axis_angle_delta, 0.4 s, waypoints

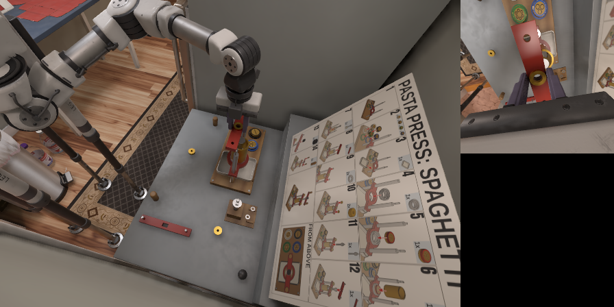R 771 161 266, 6 0 -100, 100 0 6, 33. Camera 834 -251 753, -10 54 -84, 96 27 6

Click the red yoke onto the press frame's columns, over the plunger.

position: 1.5 -0.1 -0.5; rotation: -0.05 -1.00 0.01 3.6; gripper: 1.6
